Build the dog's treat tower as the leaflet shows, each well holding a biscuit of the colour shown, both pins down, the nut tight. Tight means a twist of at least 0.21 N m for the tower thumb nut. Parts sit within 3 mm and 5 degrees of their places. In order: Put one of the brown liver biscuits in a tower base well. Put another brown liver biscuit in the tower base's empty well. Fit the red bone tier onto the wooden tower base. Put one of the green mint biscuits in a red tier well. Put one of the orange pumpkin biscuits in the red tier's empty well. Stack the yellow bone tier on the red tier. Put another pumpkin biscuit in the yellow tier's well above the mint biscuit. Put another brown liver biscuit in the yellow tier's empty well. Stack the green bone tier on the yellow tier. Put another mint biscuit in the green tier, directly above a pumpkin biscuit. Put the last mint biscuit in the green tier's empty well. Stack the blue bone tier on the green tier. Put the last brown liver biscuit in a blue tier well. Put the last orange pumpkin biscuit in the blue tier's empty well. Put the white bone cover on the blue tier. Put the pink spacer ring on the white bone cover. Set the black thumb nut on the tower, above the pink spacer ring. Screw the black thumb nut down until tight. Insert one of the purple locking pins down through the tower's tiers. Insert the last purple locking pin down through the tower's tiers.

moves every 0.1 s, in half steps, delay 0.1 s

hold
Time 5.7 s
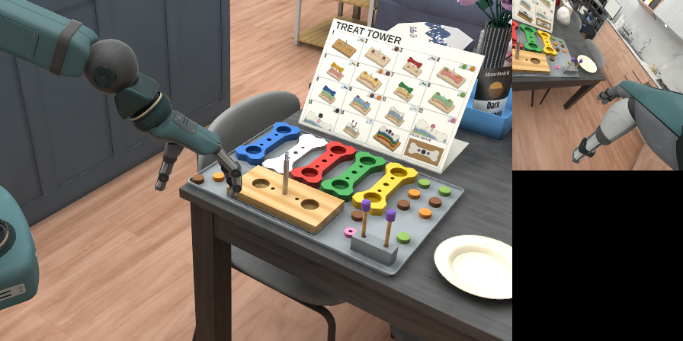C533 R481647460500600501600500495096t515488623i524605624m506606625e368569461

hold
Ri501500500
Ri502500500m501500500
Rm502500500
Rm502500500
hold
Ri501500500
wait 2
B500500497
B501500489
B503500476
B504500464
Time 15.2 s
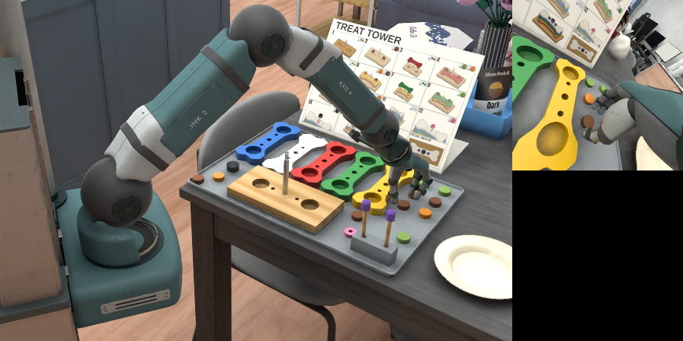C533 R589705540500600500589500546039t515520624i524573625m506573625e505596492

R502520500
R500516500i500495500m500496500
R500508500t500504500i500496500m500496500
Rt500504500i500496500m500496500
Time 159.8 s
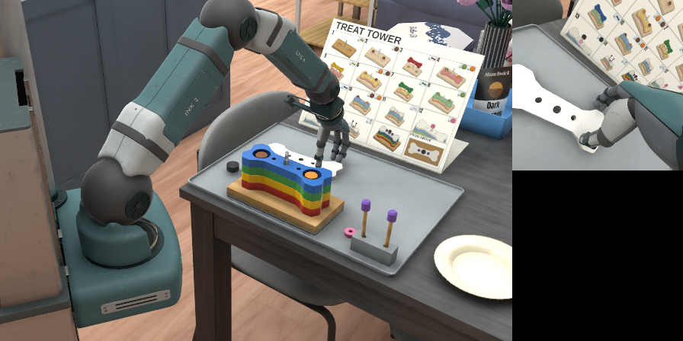C533 R549706579488598487566518573059t515510625i524583626m507584625e492597510

R445494515513490489500
R437502517515490487500
R439504515515490489500
R451504512512492493500
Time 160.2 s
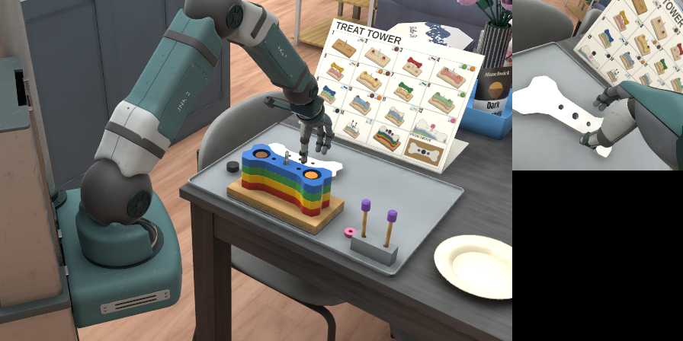C533 R539704583496600495562506578059t515510625i524583626m507584625e486592509

R468502506508494494500
R482502503
hold
R498500502
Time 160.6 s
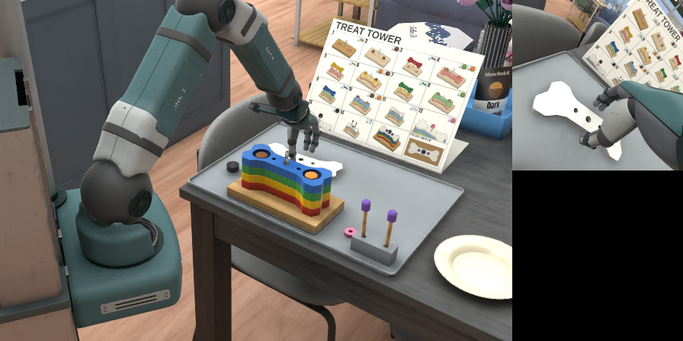C533 R533705584500600500559500581059t515510625i524583626m507584625e483589509

hold
hold
hold
R502504502498496498500
R502508504498492494500
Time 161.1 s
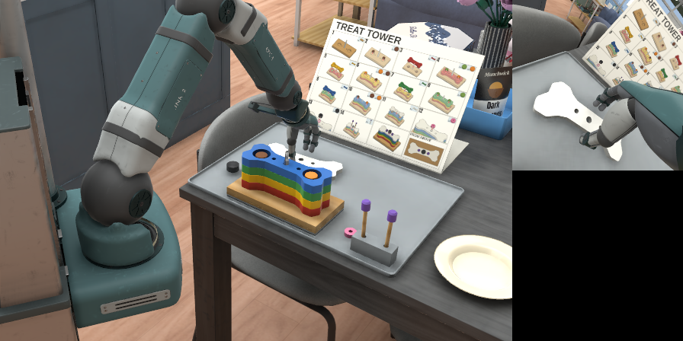C533 R533705584500600500559500581059t515510625i524583626m507584625e483590509

R502510504496490494500
R500512502496490494500t500506500i500495500m500495500
R500516502496492496500
R500518502498496498500i500495500m500495500
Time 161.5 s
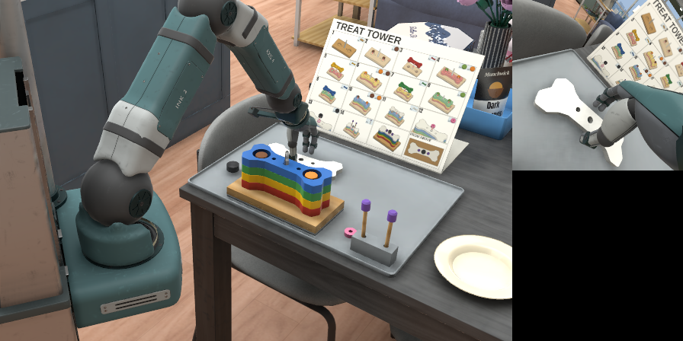C533 R534707585504600498554500584057t515511625i524582626m507583625e483591510

R500512502t500504500i500495500m500495500
R500504500t500504500i500494500m500495500
Rt500504500i500494500m500495500
Rt500504500i500494500m500495500
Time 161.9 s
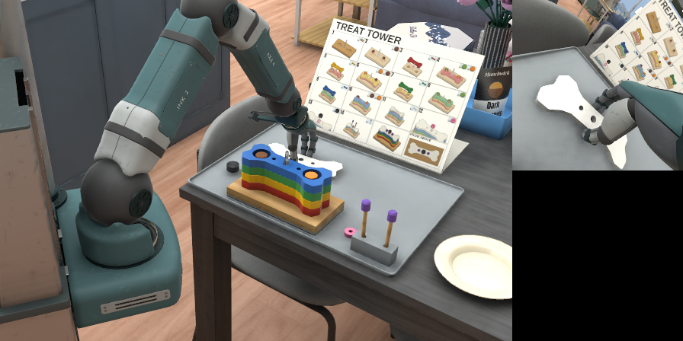C533 R534709585505600497552500585042t515518625i524574626m507575625e484592511

Rt500501500i500499500m500495500
Ri500498500m500499500
Rt500509498i499495499m499498499
Rt501516497i499492498m499495498
Rt501520495i499490497m499492497
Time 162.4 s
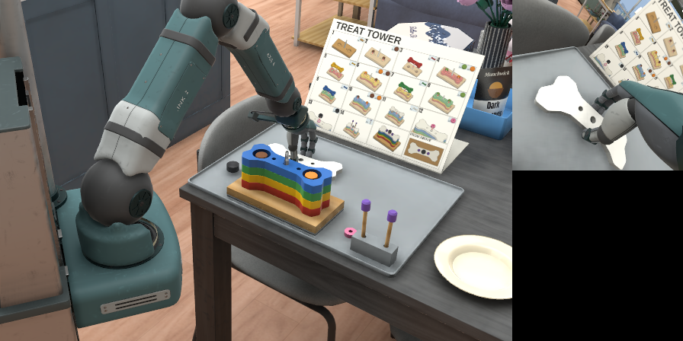C533 R534709585505600497552500585039t515518625i524572626m507573625e484592511

R500496500t502519496
R500476500i499489498m500491498
R500452498
R497426488
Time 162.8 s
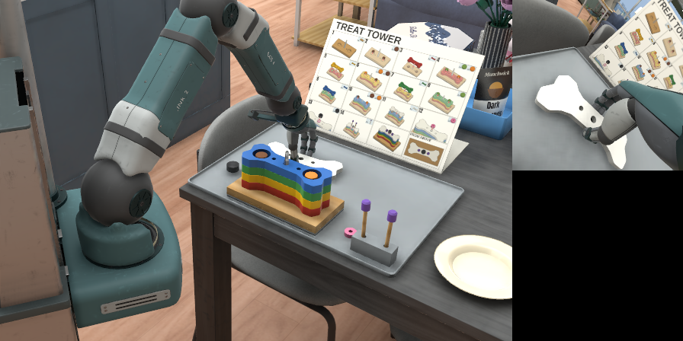C533 R534708585505600497552500585037t515520624i524572625m506572625e483591510

R493410474500502500500
R486412451500504500500
R481422431500504500500
R476434415500506500500
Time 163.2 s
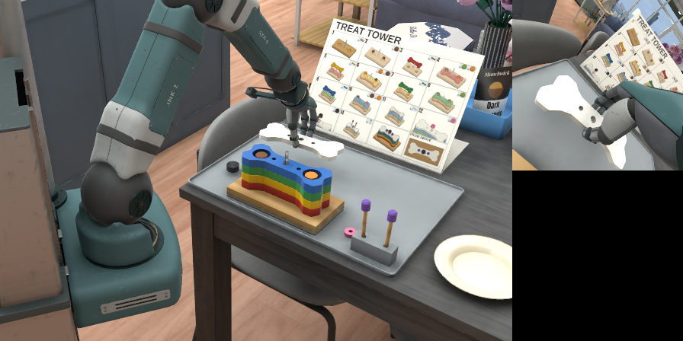C533 R532691580505600497553500585037t515520624i524571626m506572625e477581500

R475444405498508502500
R475452401498510502500
R475454403498510500500
R476456409498510500500
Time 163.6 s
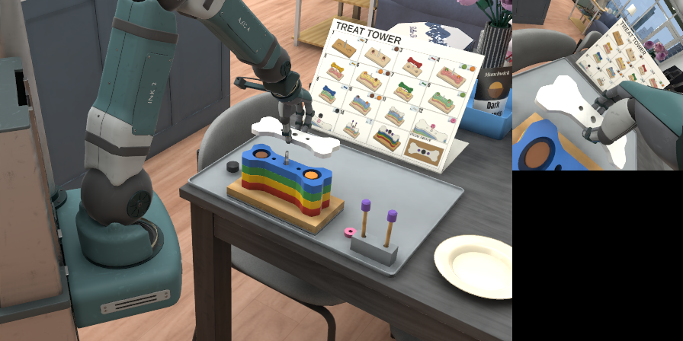C533 R527678560505600497558499581037t515520624i524571626m506572625e466571483

R480464419498510502500
R487488443
R494512468498504500500
hold
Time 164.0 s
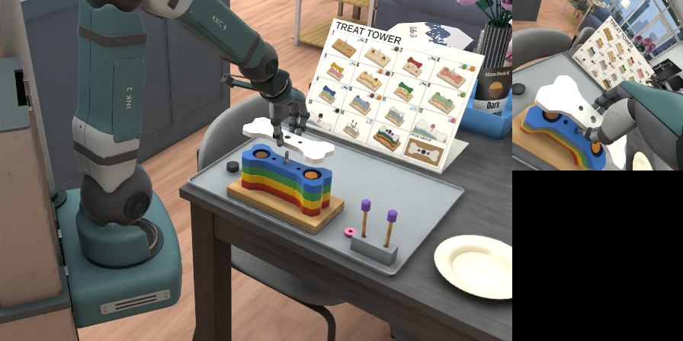C533 R522671544505600497563499578037t515520624i524571626m506572625e455568469

R502504496
hold
hold
hold
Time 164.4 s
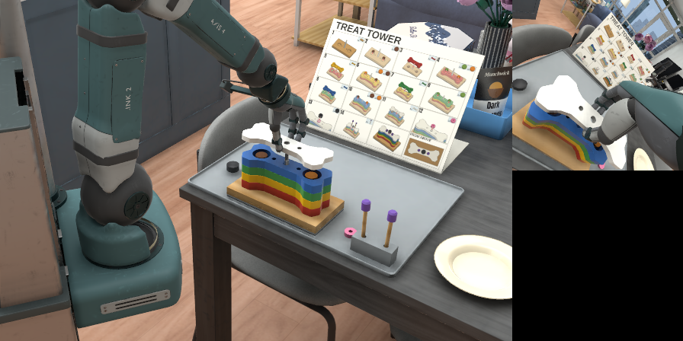C533 R522673543505600496563500577037t515520624i524571626m506572625e455568469

R502504500
R502508500500500498500
R500516502
R498522500
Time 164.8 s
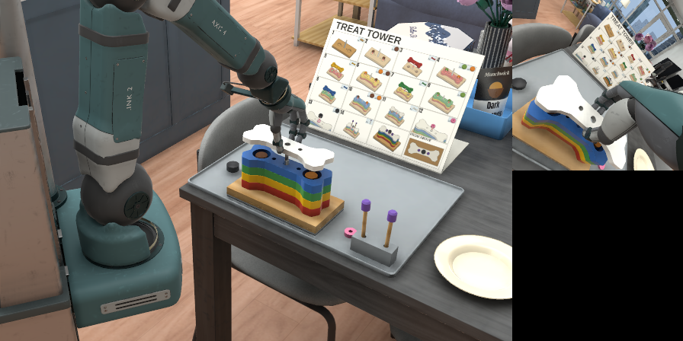C533 R522674543505600497563499577037t515520624i524571626m506572625e455568469

R500530500500500500500
R500534500
R500530500
R500522500
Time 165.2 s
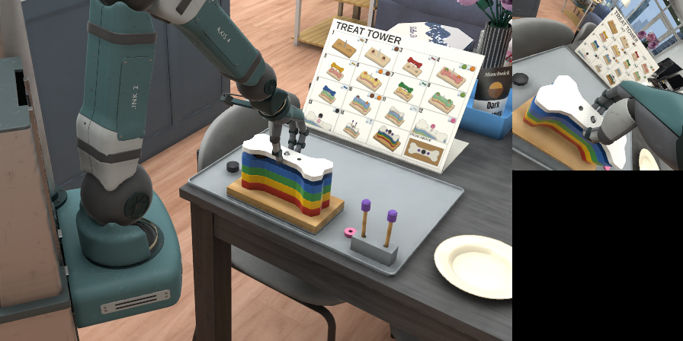C533 R522680543505600497563499577037t515520624i524571626m506572625e459568473

R500514498
hold
hold
hold
hold
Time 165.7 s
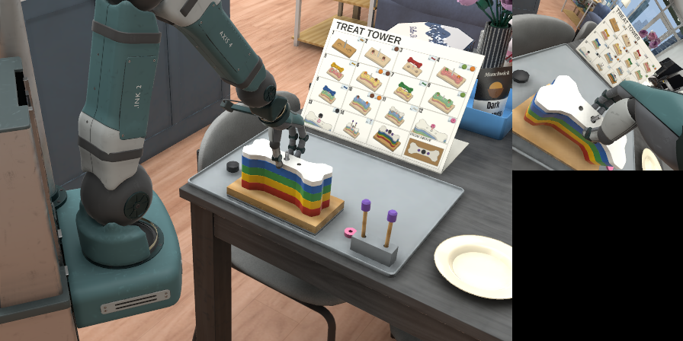C533 R522683543505600497563499577037t515520624i524571626m506572625e460569475

R500500500498496498500
R498500502498494498500
R498500502498494498500
R500500500498496498500t501514497i499492498m500493498
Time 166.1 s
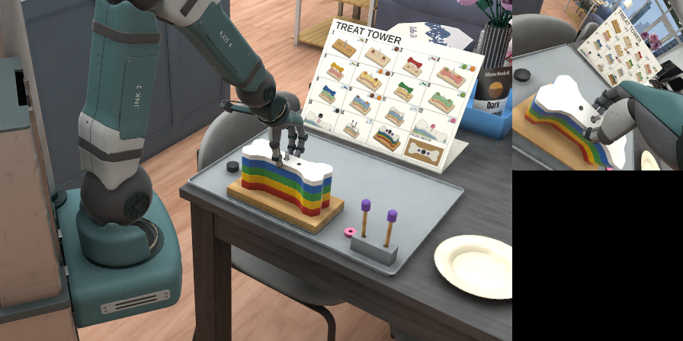C533 R522683543507600496562499579037t515520624i524571626m506572625e460569475

Rt500505499i500497499m500498499
R500500500t500499500i500501500m500501500
Rt500497500i500503500m500503500
Rt500496500i500505500m500505500
Rt500491500i500512500m500510500
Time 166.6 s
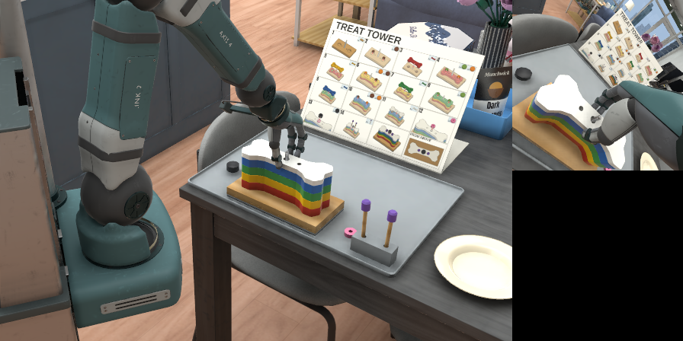C533 R522683543508600495560499580040t515518624i524572626m506573625e460569475

Rt500494500i500509500m500508500
Rt500497500i500505500
hold
hold
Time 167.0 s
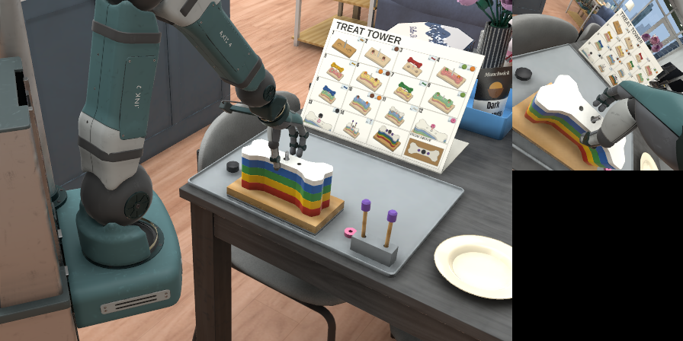C533 R522683543507600495560499580057t515511624i524583626m507583625e460569475

hold
R500494500502504502500
R502488498504510506500
R502486498506512506500
R502486498506514506500
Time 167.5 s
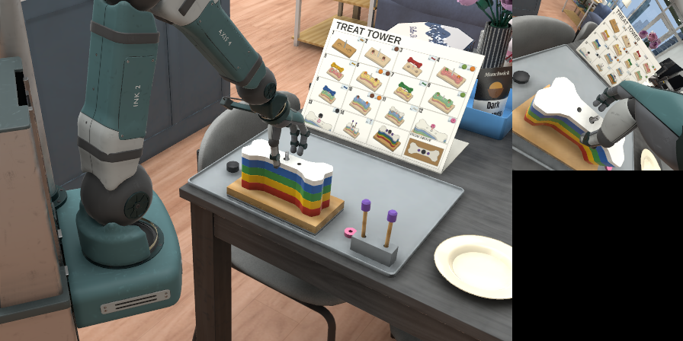C533 R522682543505600497564500577057t515511624i524583626m507583625e460569474

R502488498506512508500
R502490500504510506500
R500494500
hold
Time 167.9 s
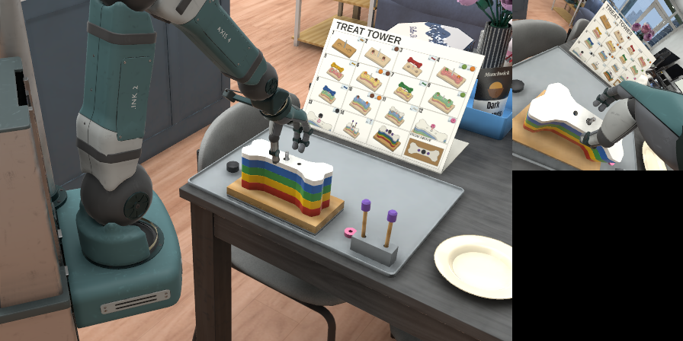C533 R522680543500600500570500572057t515511624i524583626m507583625e459568473

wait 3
Ri499501500m500499500
Rt500495501i498507501m499488496
Rt500486501i495515501m498470480
Rt500481499i494516499m499465461
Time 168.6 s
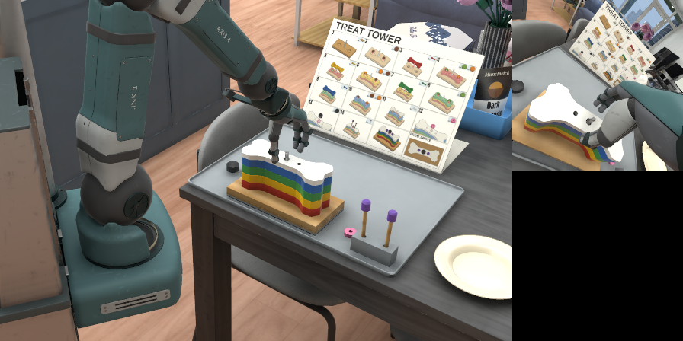C533 R522679543500600500570500572058t515510625i523585626m506579625e458568472

Rt500483498i494514497m501475459
hold
Rt500495499
Ri499503499m500500494
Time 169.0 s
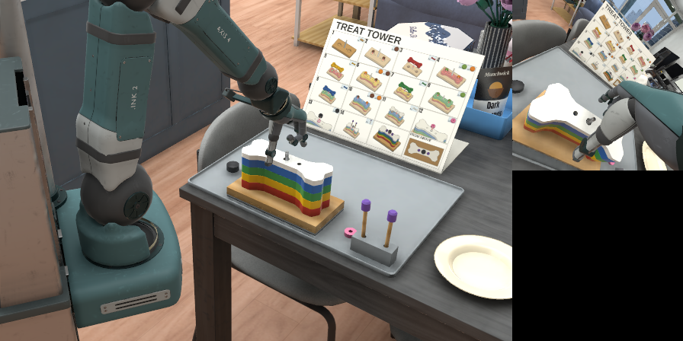C533 R522679543500600500570500572070t515489623i516604624m506543579e458568472

hold
R508494494500504500500t500511501i499489501
R521486483500508500500
R540484466500514500500t500514501i500487501
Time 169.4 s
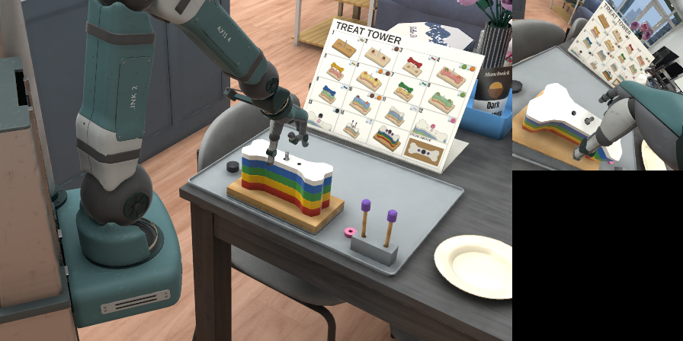C533 R523679542500600500571500570063t515494624i515599625m506543575e458568472

R561494447500520500500t500512500i500487500
R577502434500526500500t500513500i500487500
R586504426500528500500t500513500i500488500
R590508424500526500500t500512500i500488500
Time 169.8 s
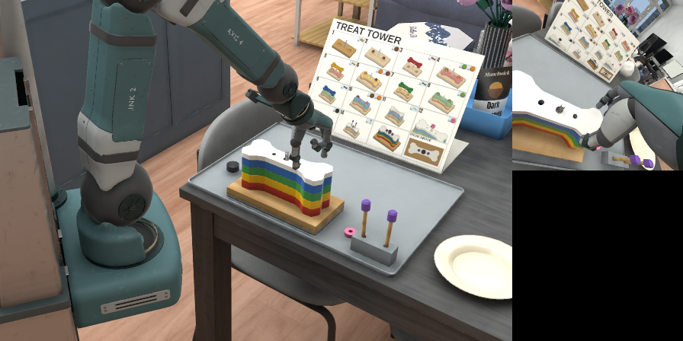C533 R536677531499600501581500558039t515509624i515582625m506543575e460568471

R588518422498526500500t500510500i500495500
R577540432498522498500t500503500i500495500
R559570447500516498500t500502500i500497500
R538590466500510498500t500499500i500499500
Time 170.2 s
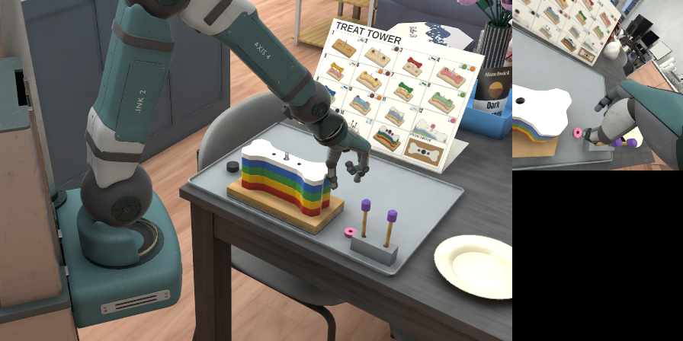C533 R553683518499600500590500543025t515519625i515574625m506543575e469570472

R517598481t500505499i500494499m500500499
R504586490t500502500i500499500m501500500
R500564496t500505499i500495499m500500499
R500538498t500500501i500501500m500500501
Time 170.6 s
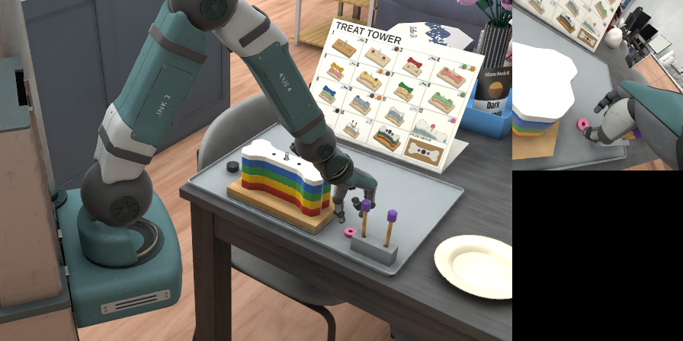C533 R556702514500600500591500540021t515522624i515571625m506543574e484576478

R500516498t500499500
hold
hold
hold
hold
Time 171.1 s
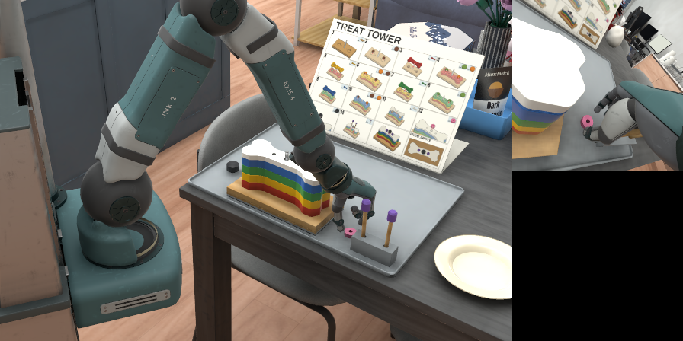C533 R556706514500600500591500540021t515521624i516571625m506543575e488579480

R500510500
R500520500t500505500i499497500
R500524500
R500518500i500496500
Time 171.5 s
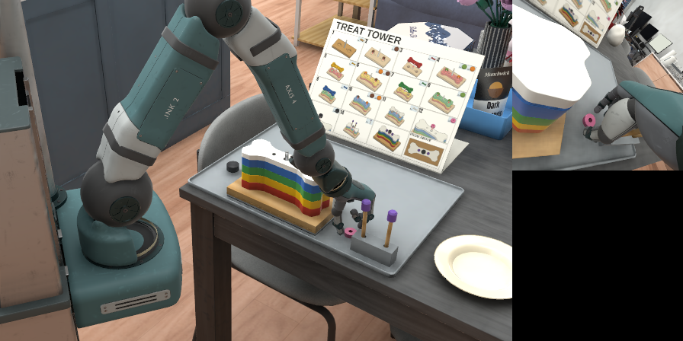C533 R556708514500600500591500540020t515522624i515571625m506543575e489580480

R500510500t500504500i500496500
R500504500i500496500
Rt500504500i500496500
Rt500504500i500495500
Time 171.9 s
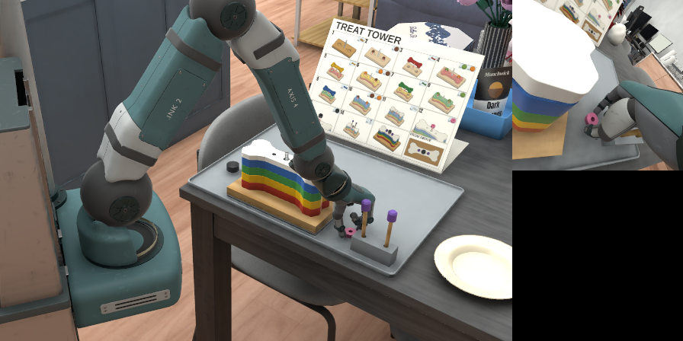C533 R556710514500600500591500540014t515527624i515568625m506543575e491581481

Rt500505500i500495500
R498500498t500504500i501494500
R498482498t500501499i501496499m500500499
R500460498t500505498i501492497m500500497
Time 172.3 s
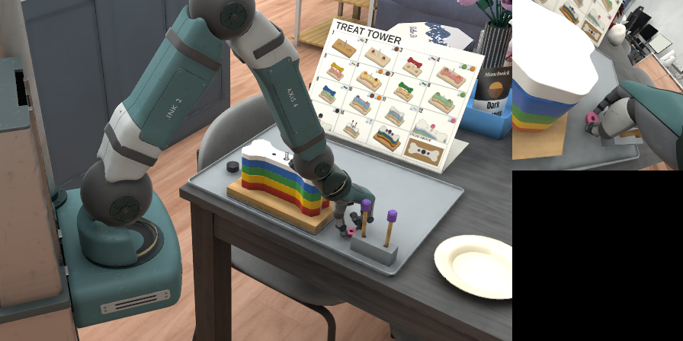C533 R556709514500600500591500540010t515530625i515566626m506543575e491581481

R500432500t501506498i501494498
R498414502t501508499i501494499m500500497
R490404509500496502500m500500497
R477404519500494502500m500500497
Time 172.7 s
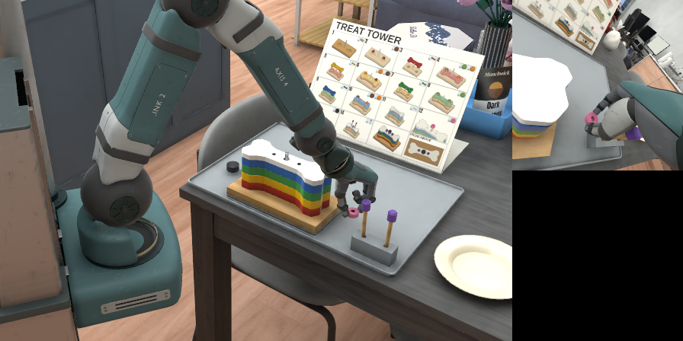C533 R556694515500600500591500541010t515530624i516565626m506543571e481575477

R458418534500488500500t500506498m500500497
R442434549500482500500
R431452559500478500500t501506498m500500497
R425464564500476502500
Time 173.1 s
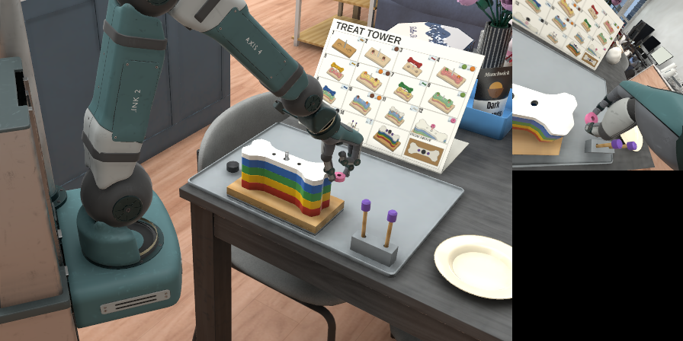C533 R546678522501600500587499550010t515530624i516565626m506544568e465569471

R423470568500476502500
R423472568500476502500
R429478563500478502500
R439486553502482502500
